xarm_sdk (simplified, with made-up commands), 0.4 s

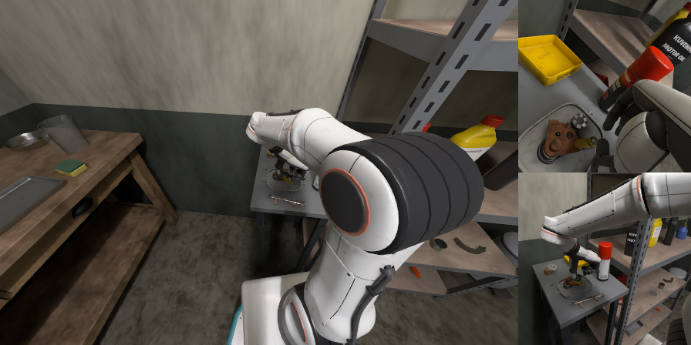R 519 -56 80, 1 1 -100, 0 -100 -1, 6, tips 24 47 155, 25 87 157, 9 62 105, -14 57 94, -30 55 85. Base. Camera 21 146 616, 71 -9 -70, -13 -99 0
arm.set_servo_cartesian([519.1, -55.9, 79.6, -179.5, -0.6, 0.3])
arm.set_gripper_position(35)
arm.move_thumb(24.4, 47.3, 154.8)
arm.move_index(25.5, 86.9, 156.6)
arm.move_middle(8.9, 61.5, 105.5)
arm.move_ring(-14.1, 57.1, 93.9)
arm.move_little(-30.0, 55.3, 84.7)
base.move(0.0, 0.0, 0.0)

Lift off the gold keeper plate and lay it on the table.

arm.set_servo_cartesian([525.7, -56.4, 52.1, -180.0, -0.5, 0.2])
arm.set_gripper_position(37)
arm.move_thumb(24.6, 47.8, 154.9)
arm.move_index(25.4, 86.9, 156.5)
arm.move_middle(8.9, 61.6, 105.6)
arm.move_ring(-14.2, 57.1, 94.0)
arm.move_little(-29.5, 55.4, 84.8)
base.move(0.0, 0.1, 0.0)
